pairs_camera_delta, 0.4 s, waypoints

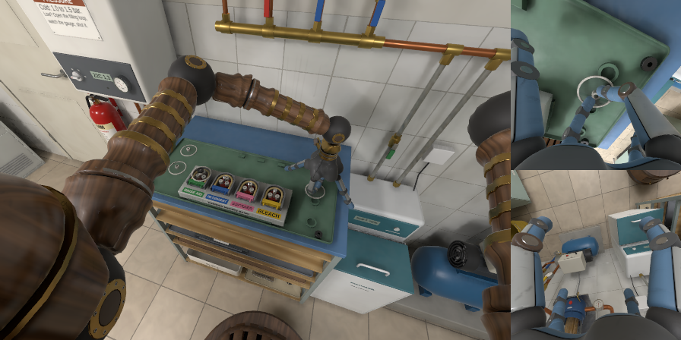R 820 181 437, 0 66 75, -25 -73 64, 195, tips 0 -110 179, 109 0 179, 0 109 179, -109 0 179. L 238 69 839, 0 66 75, 66 -57 50, 12, tips 0 15 178, 139 0 164, -1 -16 178, -141 0 162. Base. Camera 708, 0 -66 -75

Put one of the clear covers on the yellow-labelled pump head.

R: position x=+0 y=+0 z=+0 rotation rx=+0.0 ry=+0.1 rz=-0.1 middle middle_x=+0 middle_y=+0 middle_z=+0 | L: position x=+0 y=-6 z=-7 rotation rx=+0.0 ry=+0.1 rz=+0.0 grip=-12 thumb thumb_x=+0 thumb_y=-10 thumb_z=-5 index index_x=-9 index_y=+0 index_z=+6 middle middle_x=+1 middle_y=+15 middle_z=-8 ring ring_x=+10 ring_y=+0 ring_z=+8 | base forward=+0 left=+0 turn_left=+0.0
